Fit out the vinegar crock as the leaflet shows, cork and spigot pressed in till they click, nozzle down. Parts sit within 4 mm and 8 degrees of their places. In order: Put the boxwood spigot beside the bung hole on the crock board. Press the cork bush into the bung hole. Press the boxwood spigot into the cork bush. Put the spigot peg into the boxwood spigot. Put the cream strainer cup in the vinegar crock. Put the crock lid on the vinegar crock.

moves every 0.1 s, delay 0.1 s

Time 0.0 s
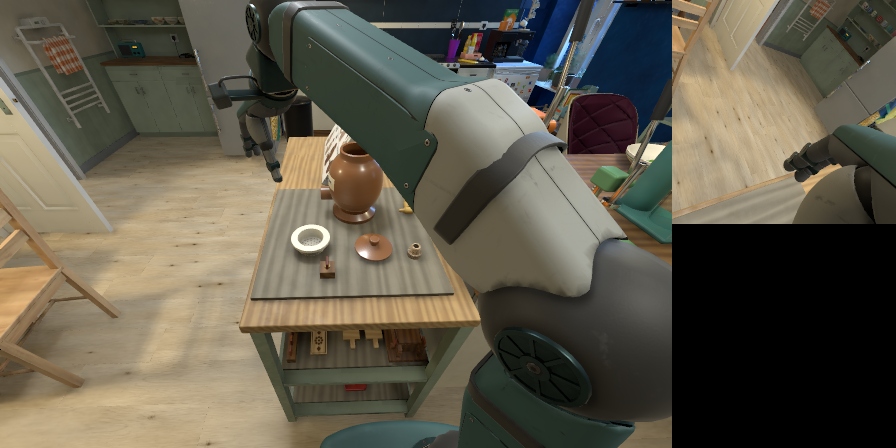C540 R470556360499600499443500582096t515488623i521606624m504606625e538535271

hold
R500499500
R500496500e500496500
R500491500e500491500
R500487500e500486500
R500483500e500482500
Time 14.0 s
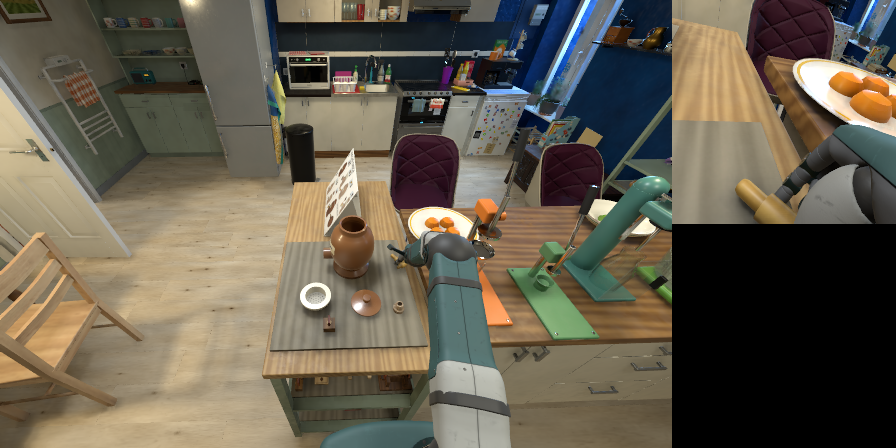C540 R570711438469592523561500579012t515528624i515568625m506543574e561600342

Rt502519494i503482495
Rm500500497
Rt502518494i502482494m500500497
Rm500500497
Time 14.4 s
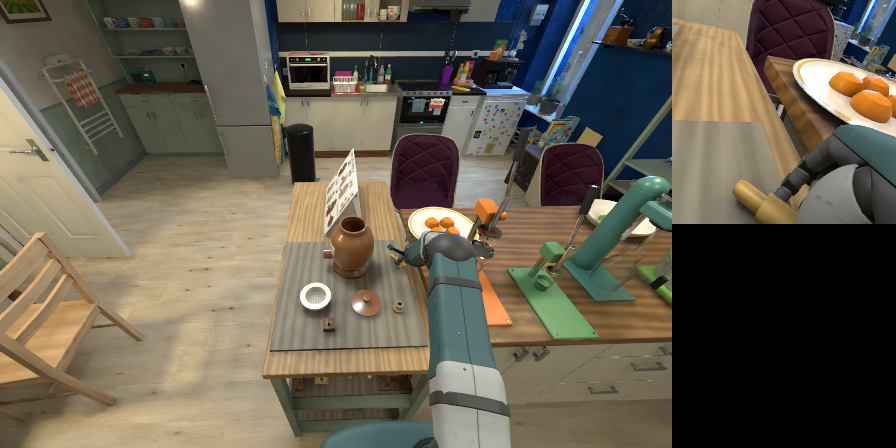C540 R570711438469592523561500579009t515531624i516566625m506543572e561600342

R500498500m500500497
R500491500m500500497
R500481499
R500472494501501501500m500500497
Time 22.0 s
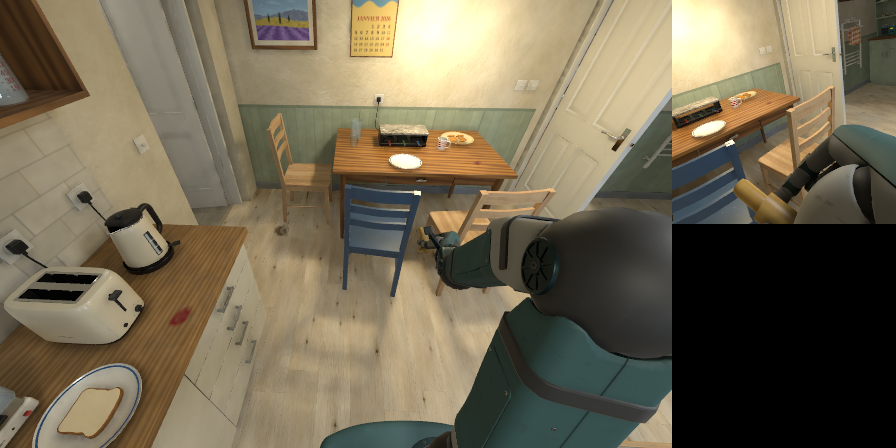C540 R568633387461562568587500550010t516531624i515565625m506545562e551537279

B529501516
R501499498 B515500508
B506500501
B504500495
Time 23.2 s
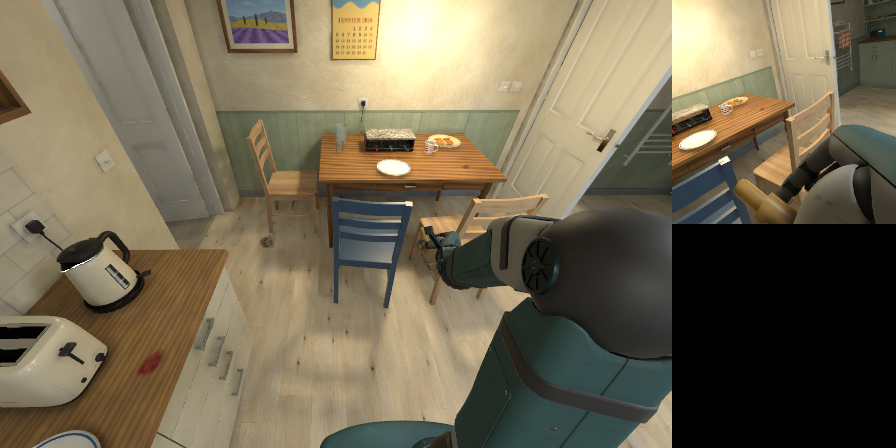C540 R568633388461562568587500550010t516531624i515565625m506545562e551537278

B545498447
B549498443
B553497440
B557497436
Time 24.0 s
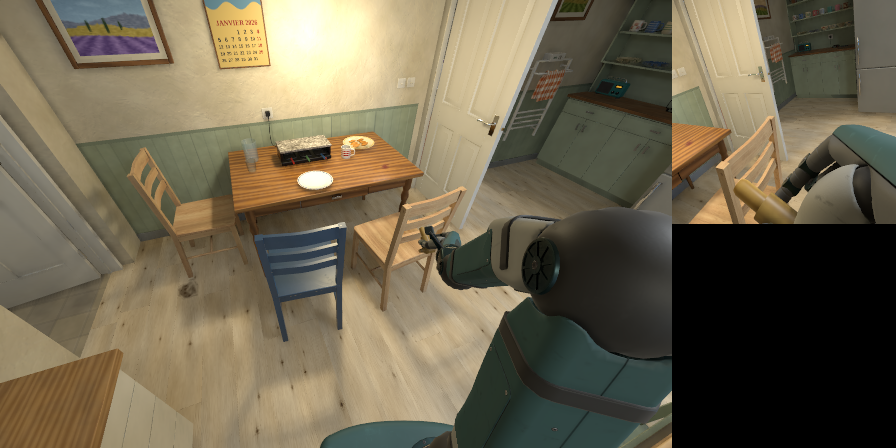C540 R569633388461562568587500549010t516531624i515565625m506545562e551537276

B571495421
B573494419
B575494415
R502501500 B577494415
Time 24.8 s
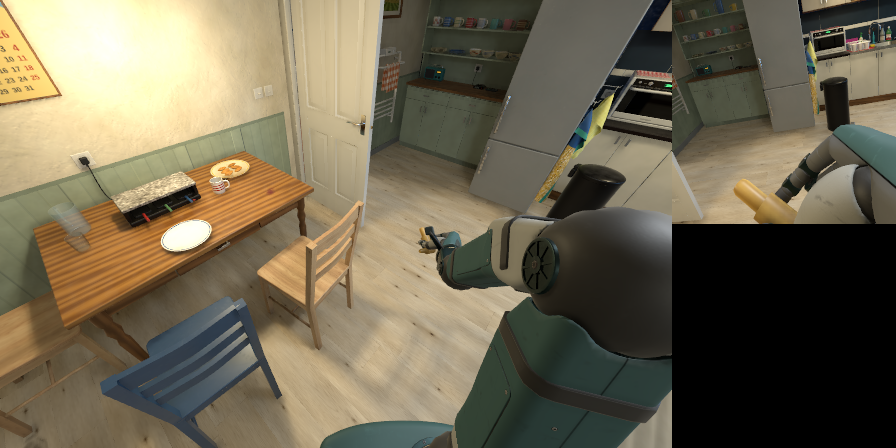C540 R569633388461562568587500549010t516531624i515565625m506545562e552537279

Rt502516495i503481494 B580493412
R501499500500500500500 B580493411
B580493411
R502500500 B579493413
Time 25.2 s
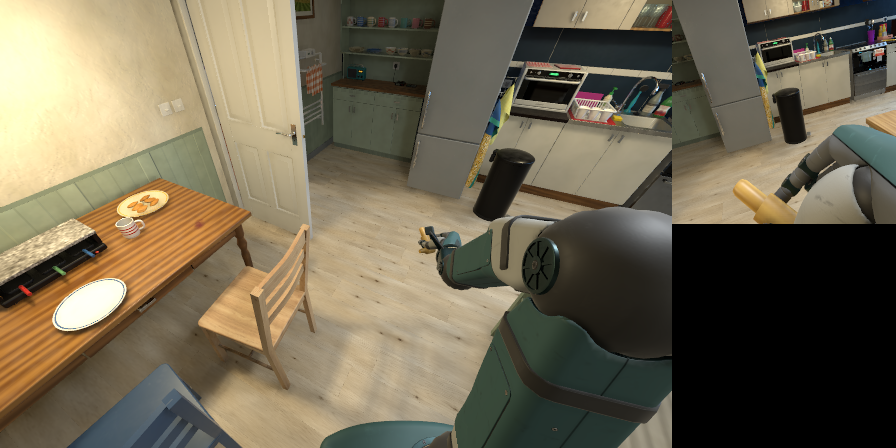C540 R569633388461562568587500549010t516531624i516565625m506545562e552537279

B577493414
B576493416
B574493418
B573494420
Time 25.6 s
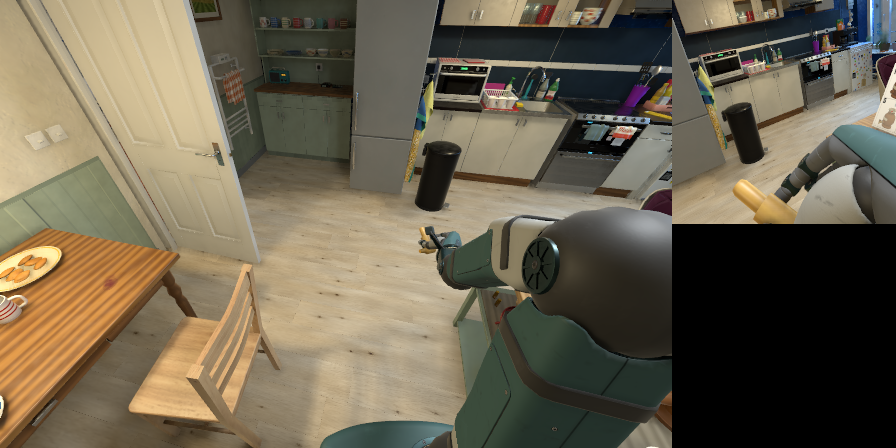C540 R569633388461562568587500549010t516530624i516565625m506545562e551537276

B570494423
B568494426
B565495428
B563495433
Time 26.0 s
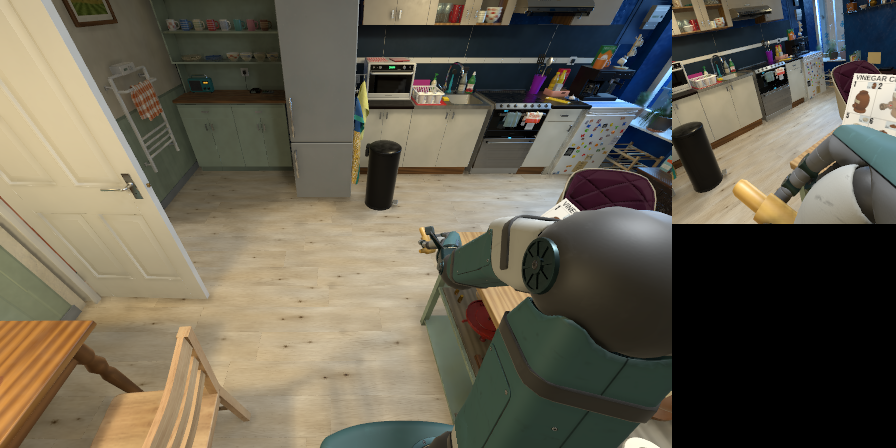C540 R569633388461562568587500549010t516530624i516565625m506545562e551537276

R500500500 B559496437
B556496441
B552496445
B548497449
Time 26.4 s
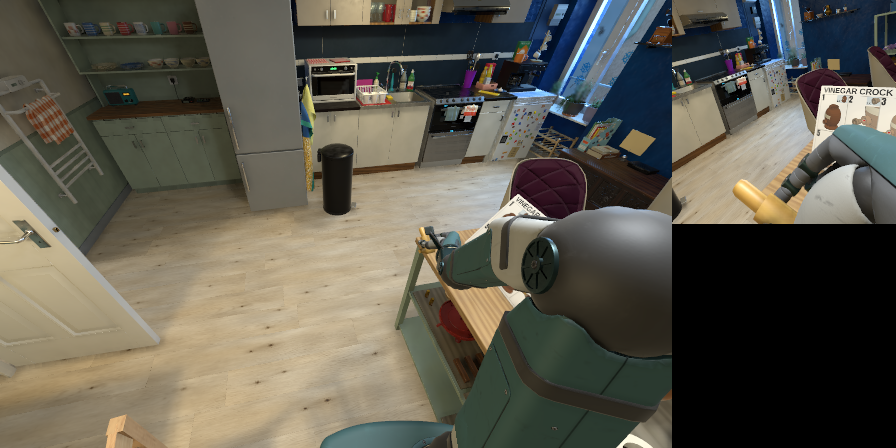C540 R569633388461562568587500549010t516530624i516565625m506545562e551537279

B544497455
R500499499 B540498460
B536498465
B532499471
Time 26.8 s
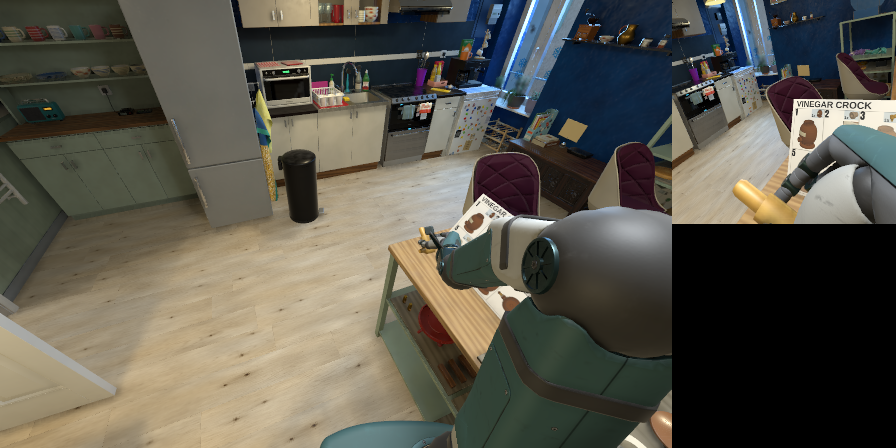C540 R569633388461562568587500550010t516530624i516565625m506545562e551537278

B527499475
R499500499 B523499480
B518499484
B513500489
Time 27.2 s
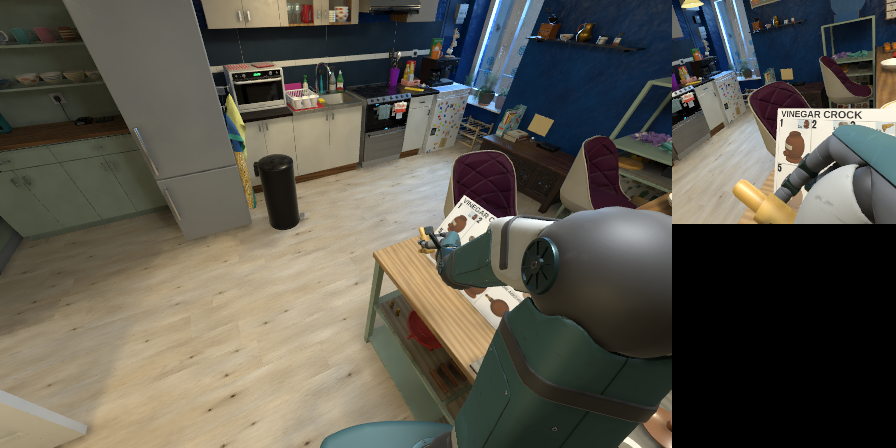C540 R568633388461562568587500550010t516530624i516565625m506545562e551537278

B508500493
hold
R500499499 B501500492
B502500482
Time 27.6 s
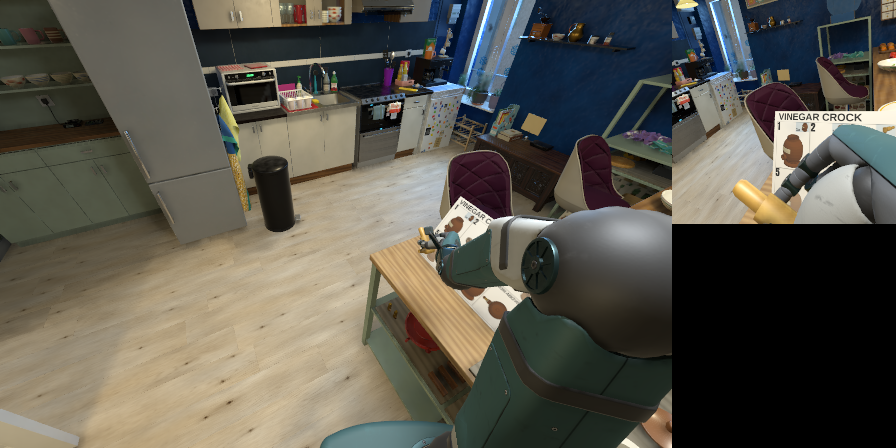C540 R568633388461562568587500550010t516530624i516565625m506545562e551537279

B504500469
B506499458
R501500501 B507499448
B508499439
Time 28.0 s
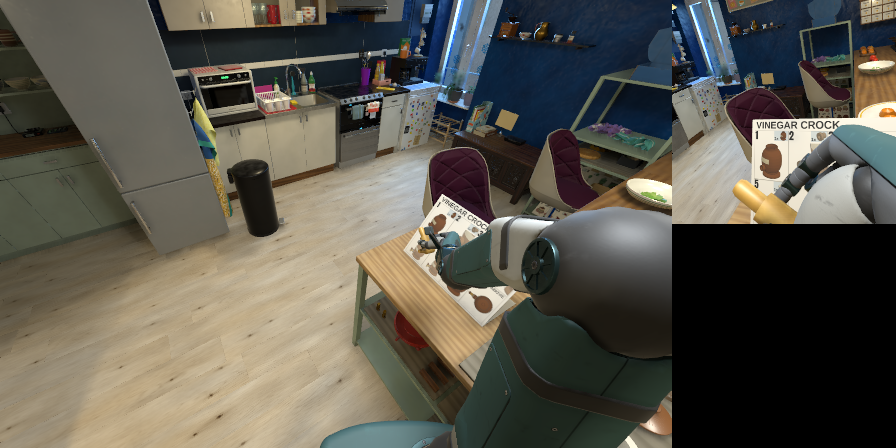C540 R568633388461562568587500550010t516530624i516565625m506545562e551537279

R501500500 B509499432
R501500500 B511499425
B511499421
B511499419
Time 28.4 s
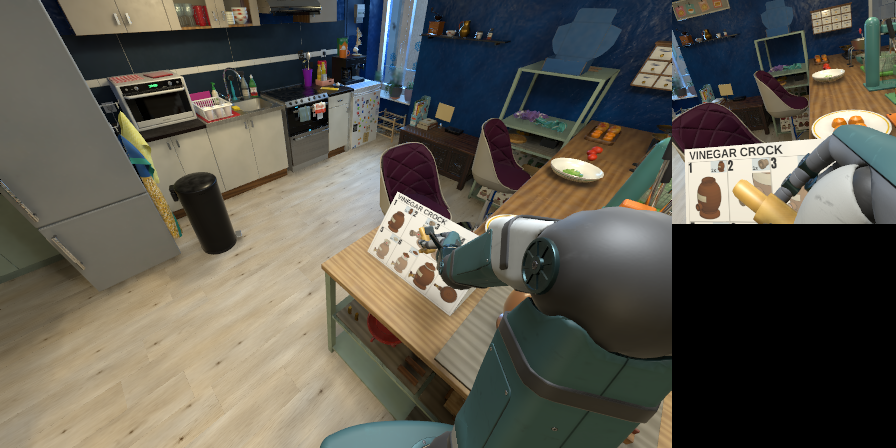C540 R569633388461562568587500549010t516530624i516565625m506545562e551537280

B511499419
B511499421
B510499425
B509499430
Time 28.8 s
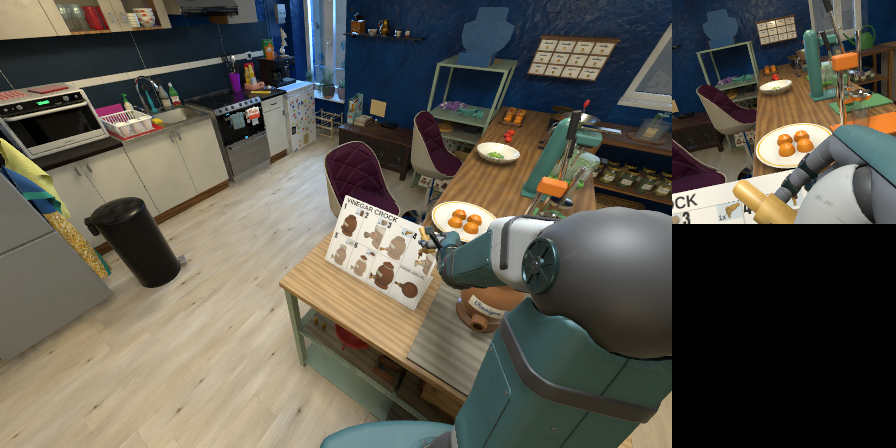C540 R569633388461562568587500549010t516530624i516565625m506545562e550537279

B508499438
B507499448
B505499458
B504499470
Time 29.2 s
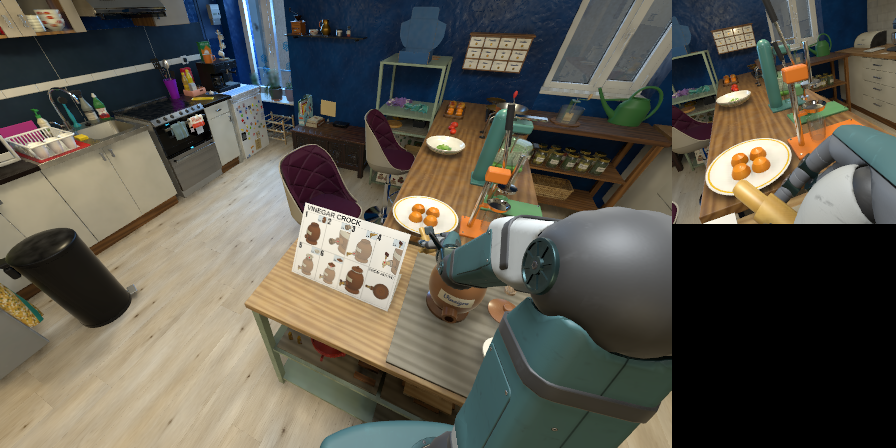C540 R569633388461562568587500550010t516530624i516565625m506545562e551537279

R499500499 B502499482
hold
R499500500
hold
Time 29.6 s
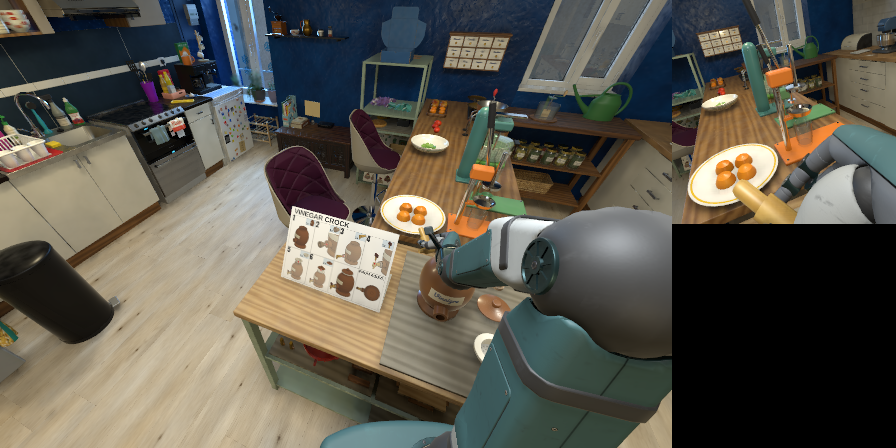C540 R568633388461562568587500550010t516530624i516565625m506545562e551537279

hold
hold
hold
B499500500
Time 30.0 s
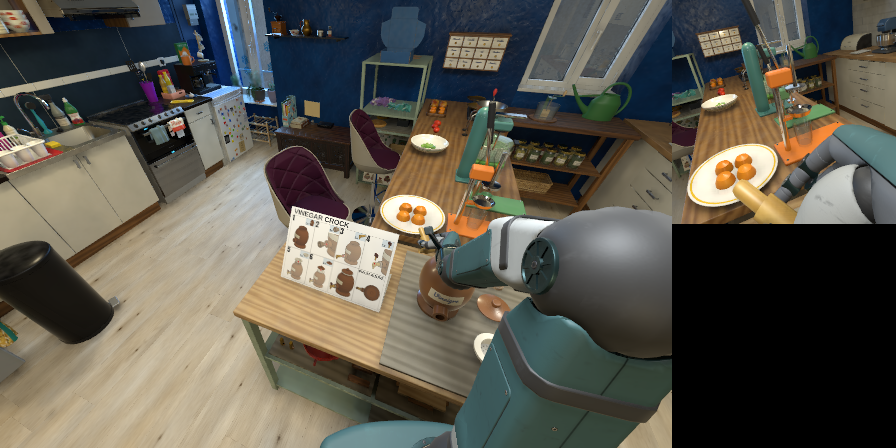C540 R568633388461562568587500550010t516530624i516565625m506545562e551537279

B492500500
B477500500
B462500496
B454501491
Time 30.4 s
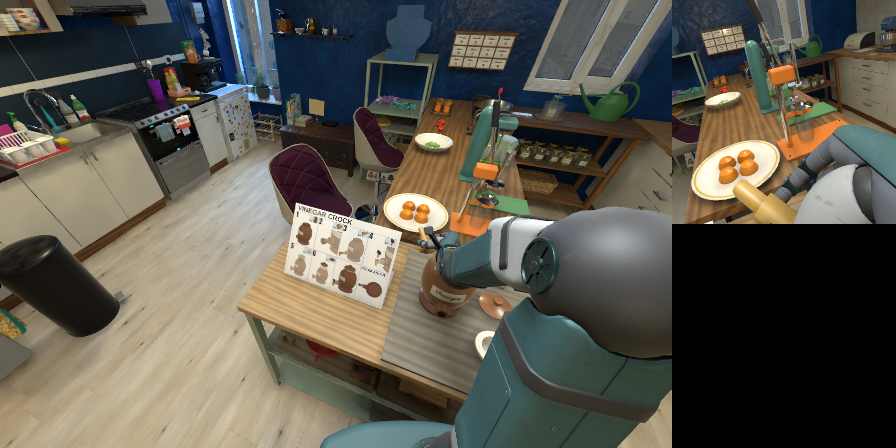C541 R568633387461562568587500550010t516530624i516565625m506545562e551537280

B456501491
B468501492
B485501493
hold
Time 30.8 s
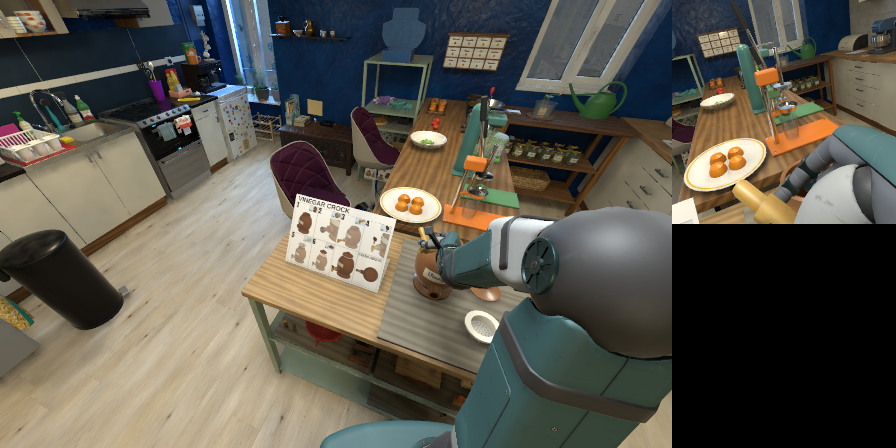C540 R568632388461561569587500550010t516530624i516565625m506545562e551537281

hold
hold
hold
hold
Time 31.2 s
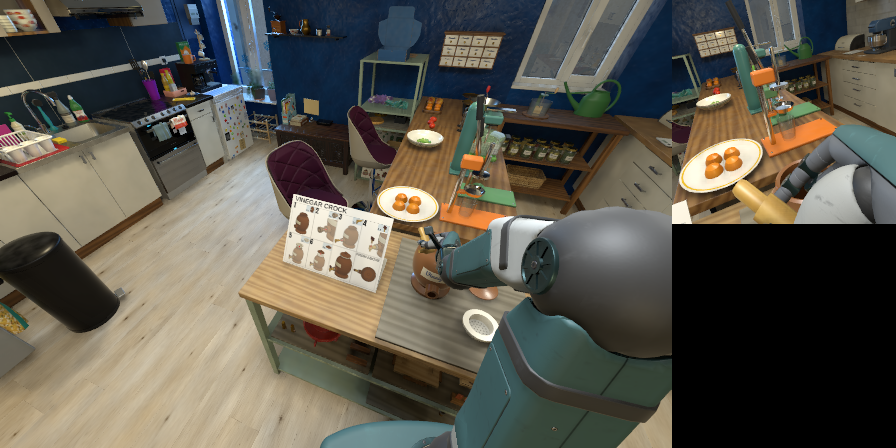C540 R568633388461562568587500550010t516530624i516565625m506545562e551537280

hold
hold
hold
hold
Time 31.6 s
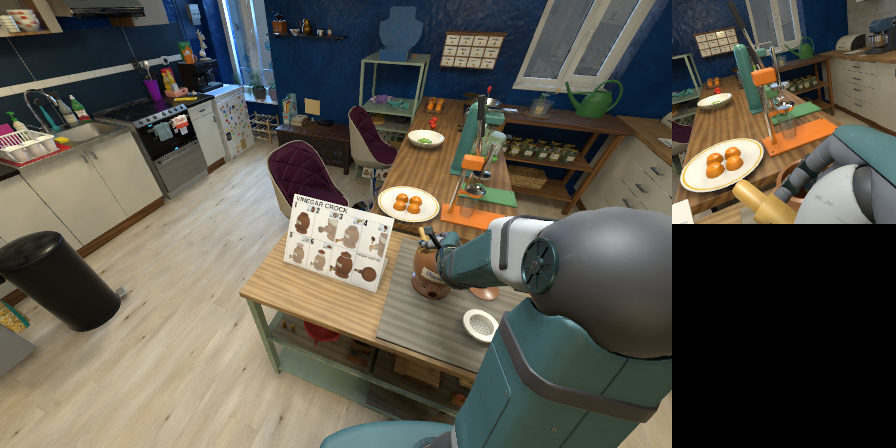C540 R568633388461562568587500550010t516530624i516565625m506545562e551537279

hold
R499513498497498498500 B500500500
R497528494495496495500
R495544492492494493500
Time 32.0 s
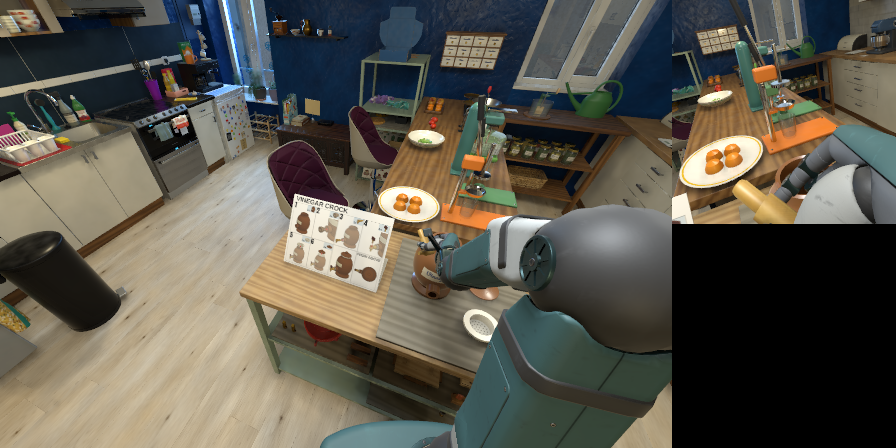C540 R568634387461563567586500550010t516530624i516565625m506545562e551537281

R493553490490492491500
R493559489488491490500
R493561488488490490500
R493561489489490491500
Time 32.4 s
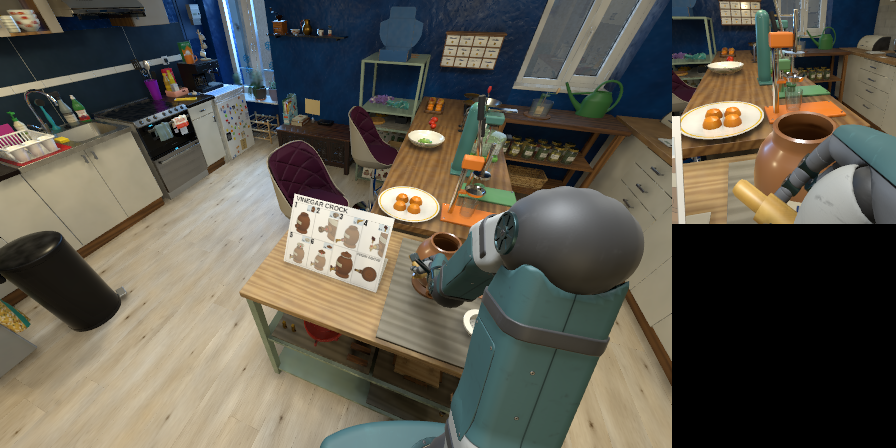C540 R566659382463577552579497561010t516530624i516565625m506545562e554542294

R493561489489490491500
R493561489489490492500
R493561490490489492500
R494560491491490493500
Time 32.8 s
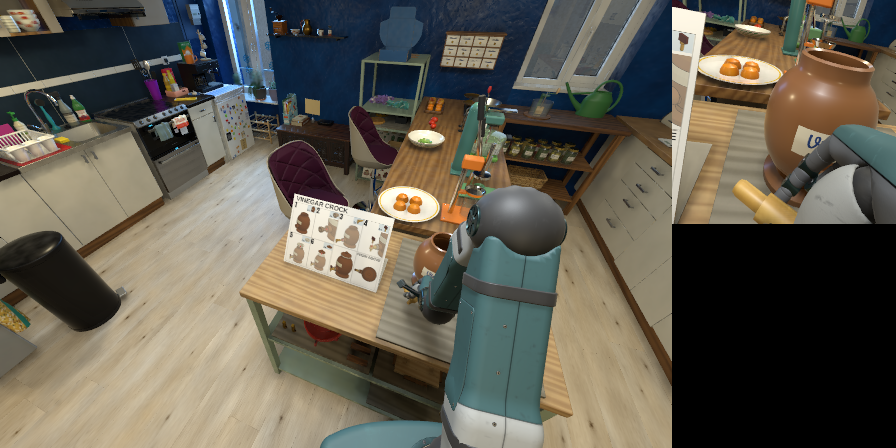C540 R563684377467588534569498572010t516530624i516565625m506545562e558553312

R495556492493492495500
R497545495496495497500
R499532497
R501521499
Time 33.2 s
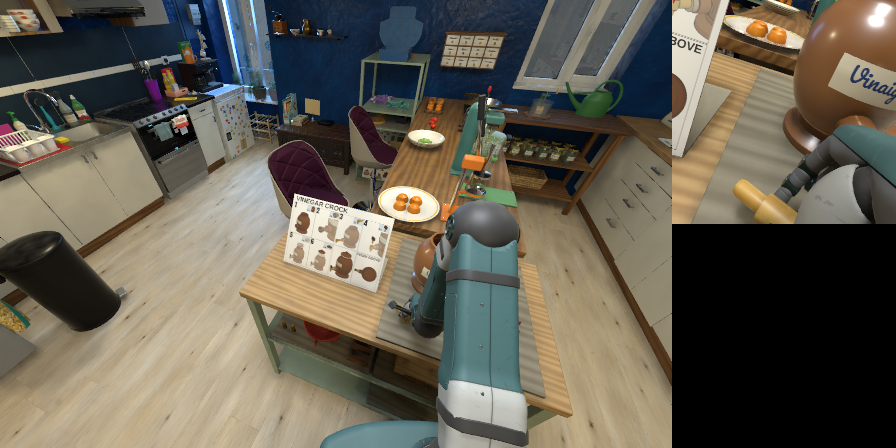C540 R561706374470593523561500579010t516530624i516565625m506545562e560569327

R501514500
R501507500
Rt503517495
hold
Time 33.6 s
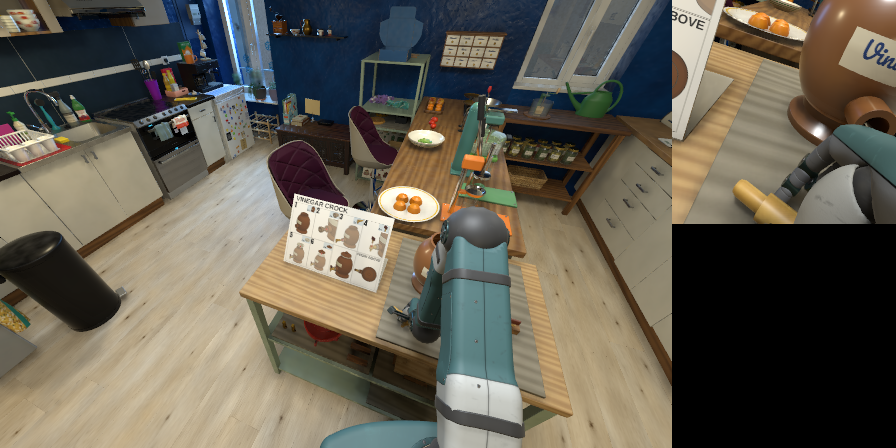C540 R561711374471593523561500579010t516530624i516565625m506545562e561575331

hold
Rt502513497i501486496
Rt500505499i500495499
Rt500499500i500501500
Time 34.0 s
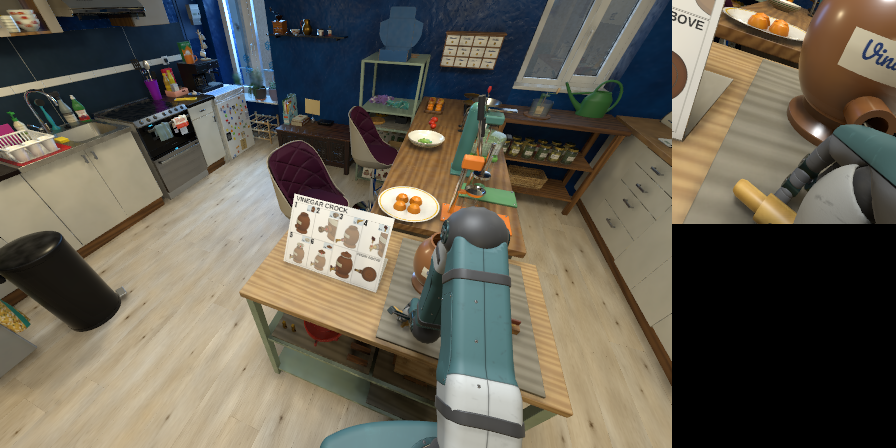C540 R561711374471593523561500579011t517530624i515565625m506545562e561575331

Rt500497500i501503500
Rt500496500i501505500
Rt499491500i500509500m500499505
Ri499507500m500498507
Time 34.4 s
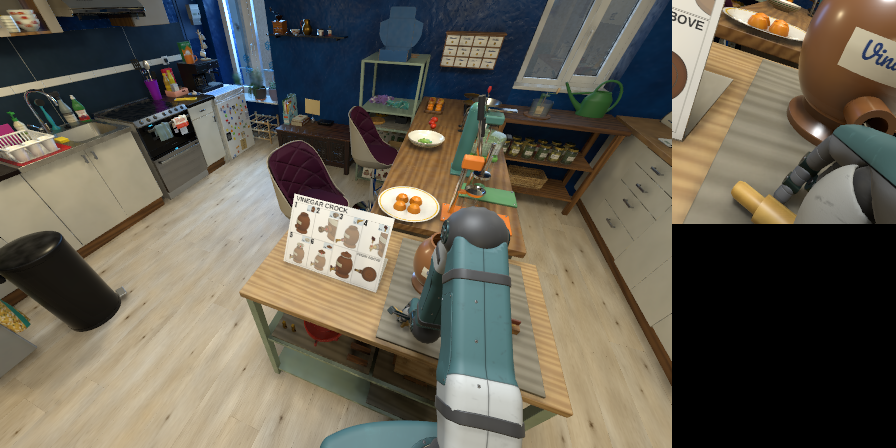C540 R561711374471593523561500579016t516526624i516569625m506545562e561575331

Rt499495500i499503500m500499508
Rm500499507
Rm500500505
hold
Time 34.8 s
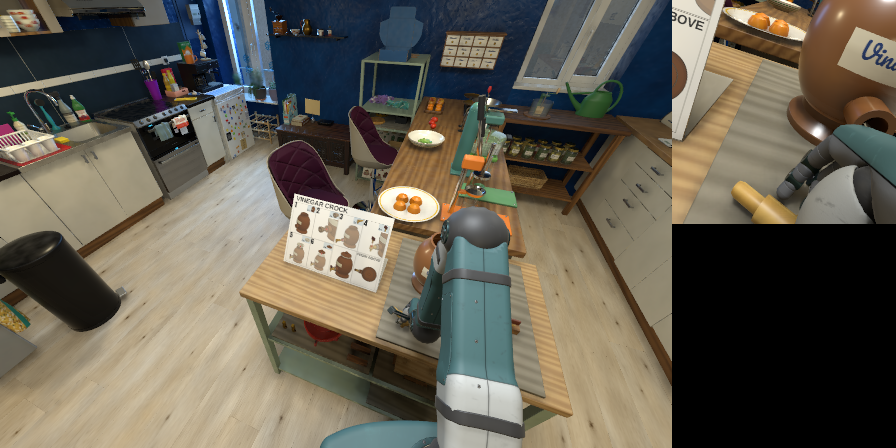C540 R561711374471593523561500579024t515520624i515574625m506543572e561575331

hold
R502488499500501500500
R507475496500502500500
R520465493501507502500
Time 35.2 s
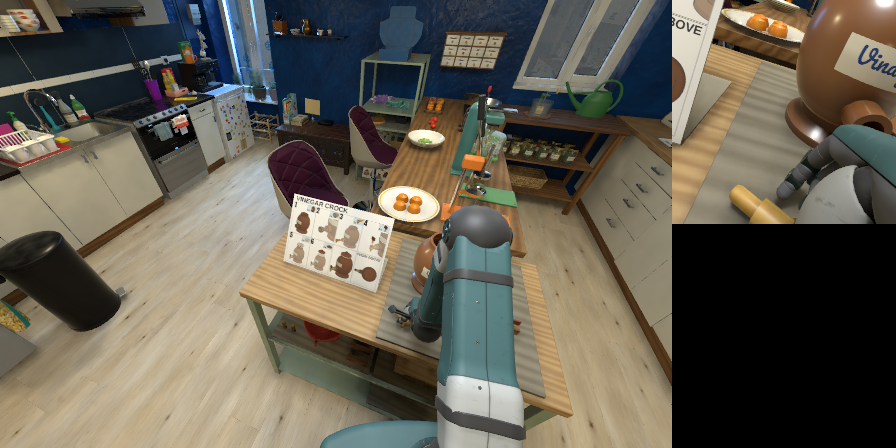C540 R562708373471593523562500578024t515519624i515574625m506543574e561574330

R534465492501513504500
R548472493503519505500
R557483494504522506500
R562491499505522506500
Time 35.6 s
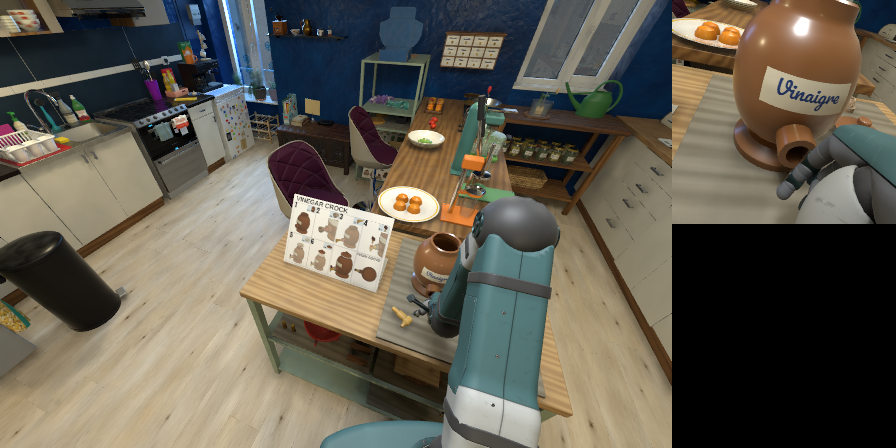C540 R577695371471590532576502564024t515519624i515574625m506543574e566562320

R563496506505521505500
R562499514506518504500
R560500520506515503500
R559501525507513502500
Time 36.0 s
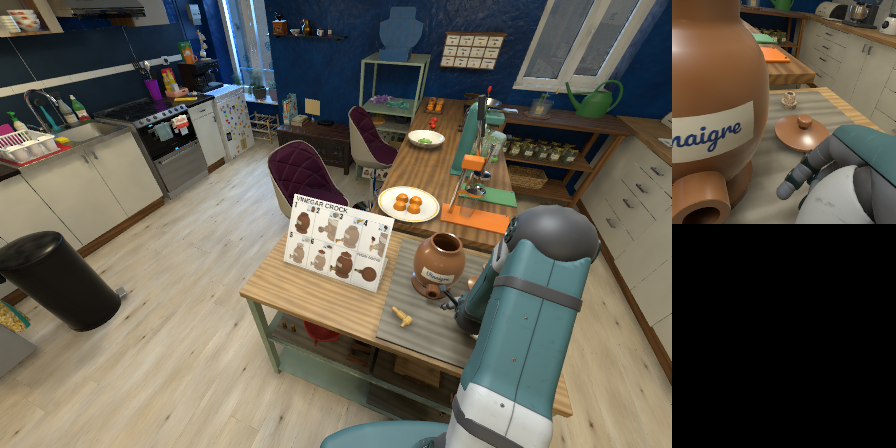C540 R601693376475585547591504541024t515519624i515574625m506543574e577563316

R558501529507512501500
R556502531507510501500
R555503533507509500500
R554503534507508500500
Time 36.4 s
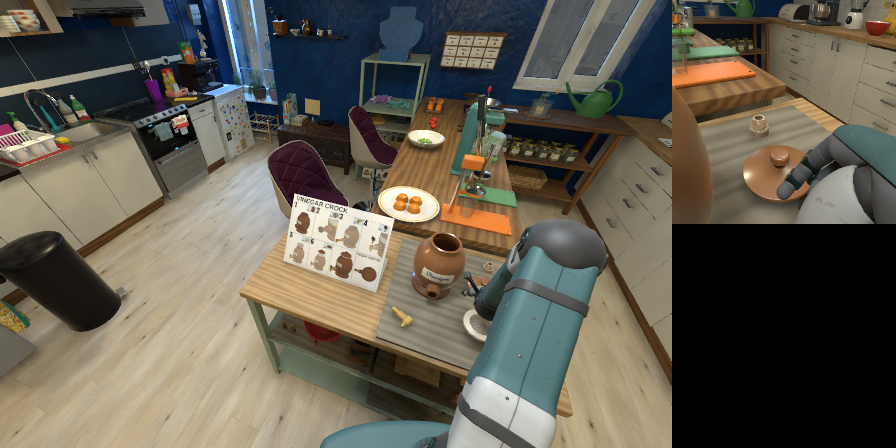C540 R621693387480580556596504528024t515519624i515574625m506543574e585571318

R553503534507507500500
R552503535507507500500
R551504536507506500500
R550504536507506499500
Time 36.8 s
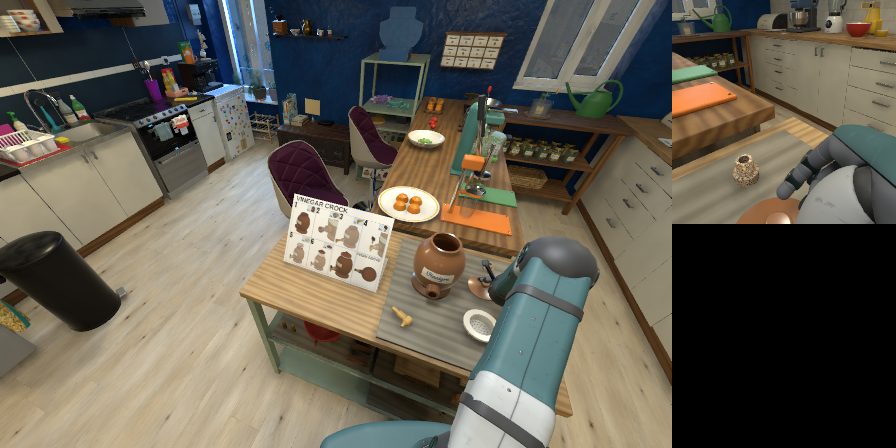C540 R644694403487574566598502517024t515519624i515574625m506544574e593583321

R547504535507505499500
R539503528506504499500
R528502520504503499500
R516501511
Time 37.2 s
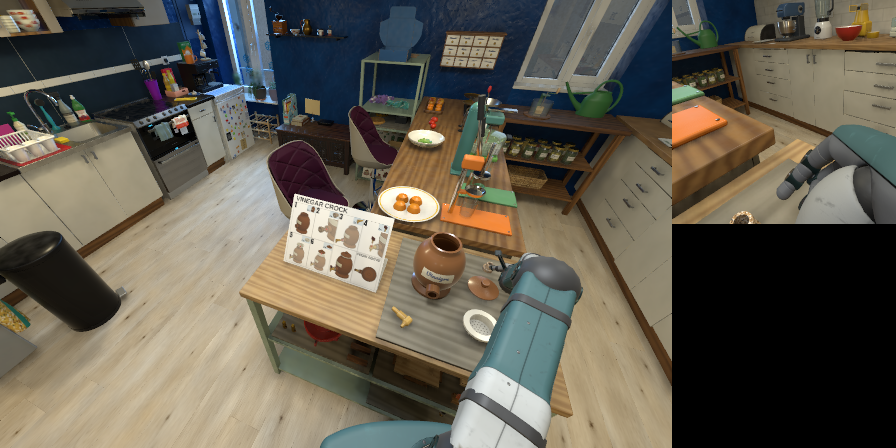C540 R661695417491568573599501511024t515519624i515574625m506544574e598598324

hold
hold
hold
R499509506501500500500
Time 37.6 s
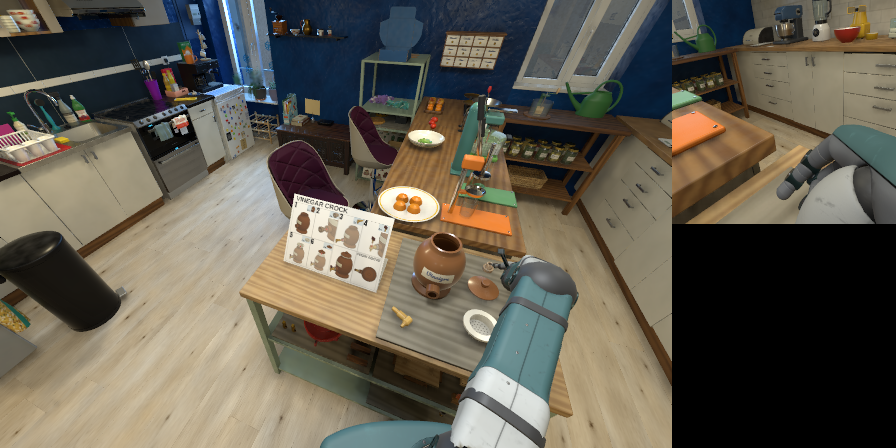C540 R664695419492567573599500511024t515519624i515574625m506544574e599603325

R497519512501499500500
R496525517500498500500
R497523517500498500500
R498519514
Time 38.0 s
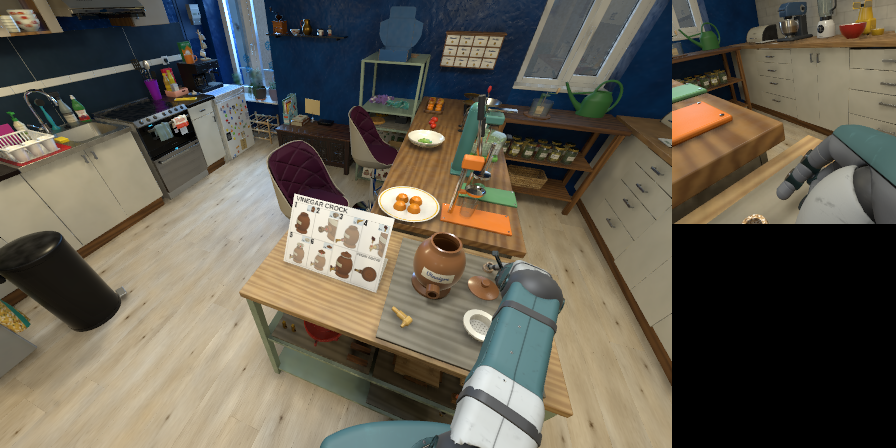C540 R663703424490567574599500513024t515519624i515574625m506544574e599610326

R498514510500499500500
R499507506
hold
hold
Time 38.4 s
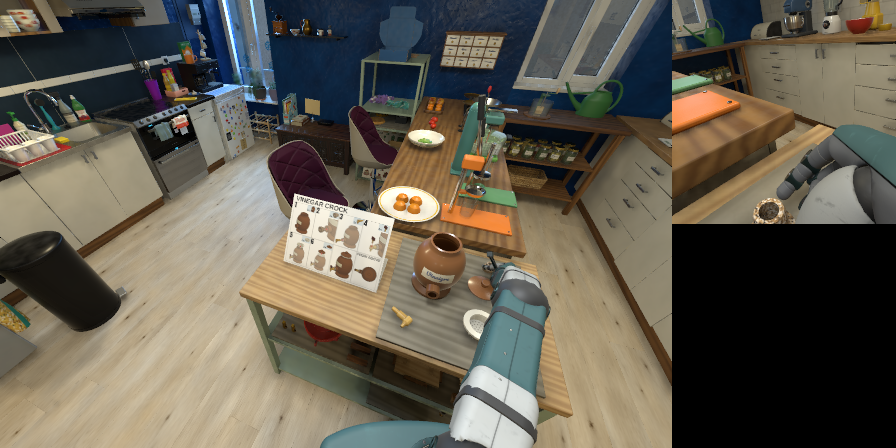C540 R662708428489567573599501514024t515519624i515574625m506544574e598620328

hold
Rt500505500i500496500
hold
Rt500505500i500496500
Rt500505500i500496500
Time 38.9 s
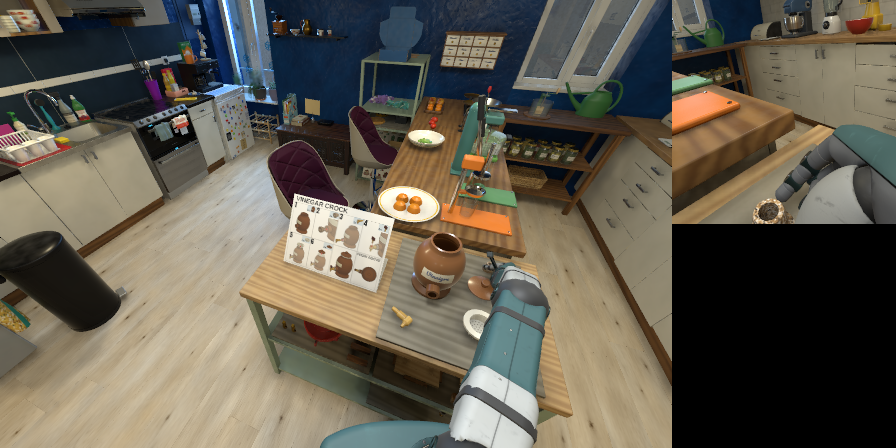C540 R662707428489567573599500514020t515523624i515571625m506543574e598620328

Rt500504500i500496500
Rt500504500i500496500
Rt500504500i500496500
Rt499500500i500498500
Rt500503499i500497499
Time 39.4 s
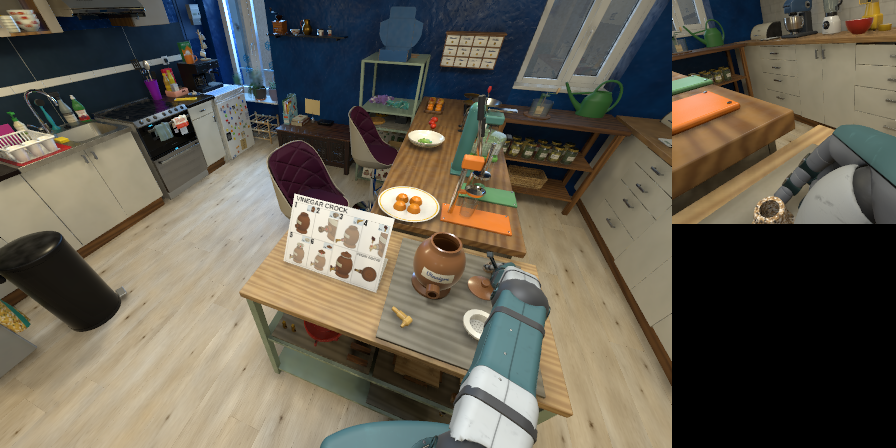C540 R662707428489567573599500514012t515528625i515567625m507544574e598620328

Rt500505499i500495499m500500497
Rt501507499i501495499
Rm500500497
Ri501495499m500500497
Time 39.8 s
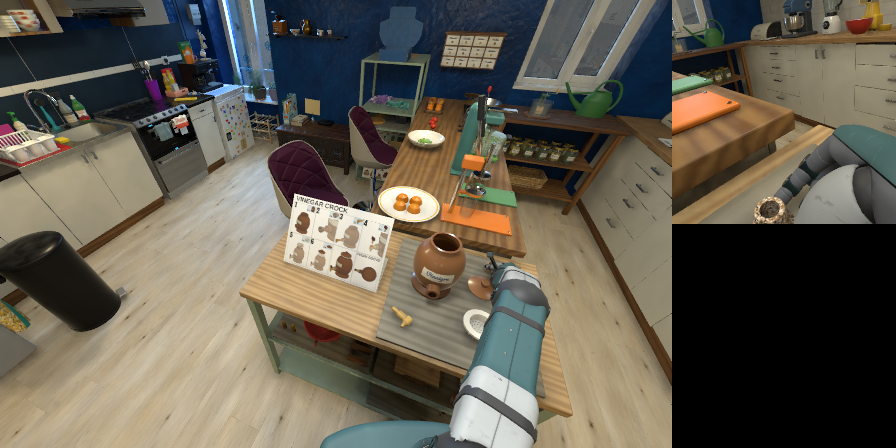C540 R662707428489567573599500514011t515528625i515566625m507544572e598620328

Rm500500497
Rm500500497
R500495500
R500487500
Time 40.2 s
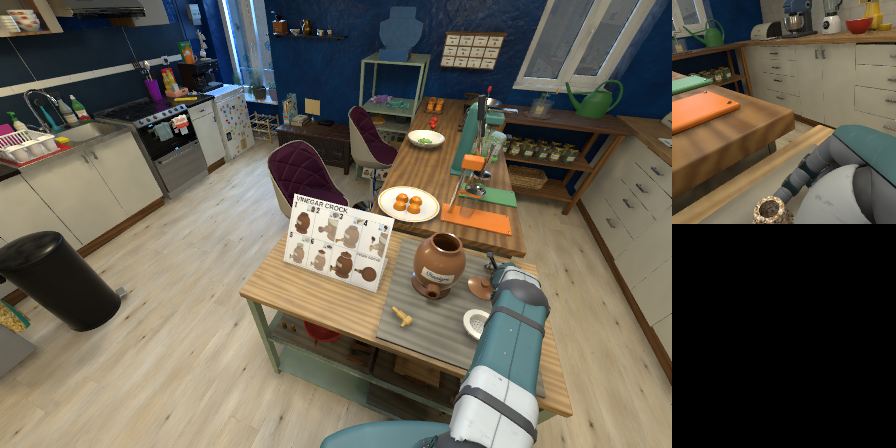C540 R662707428489567573599500514011t515529625i516566625m507544569e598620328

R497477497500499499500
R492470493498498497500
R483468484495495495500
R472469473492492492500
